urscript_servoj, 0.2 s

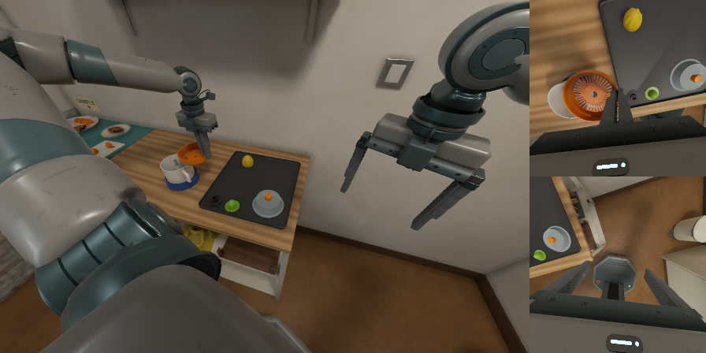R joints 106 13 -78 112 -69 98 -78, 440 29 291, 0 0 -100, 0 -100 0, 128. L joints 14 114 -26 115 108 -71 33, 384 592 168, 0 -1 -100, 34 -94 1, 4. Torso joints 632. Base. Camera 116 56 581, 54 48 -69, 66 -75 0
servoj([1.8570, 0.2247, -1.3643, 1.9483, -1.2083, 1.7088, -1.3633]) # right
rq_move(0) # right
servoj([0.2439, 1.9845, -0.4587, 2.0006, 1.8789, -1.2347, 0.5798]) # left
rq_move(247) # left
set_torso([0.632])
set_base([0.000, 0.000, 0.0000])

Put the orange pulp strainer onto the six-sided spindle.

servoj([1.8558, 0.2240, -1.3661, 1.9480, -1.2107, 1.7085, -1.3637]) # right
servoj([0.3888, 2.0477, -0.7023, 1.9304, 1.9141, -1.1882, 0.3877]) # left
rq_move(255) # left
set_base([0.000, 0.000, 0.0005])
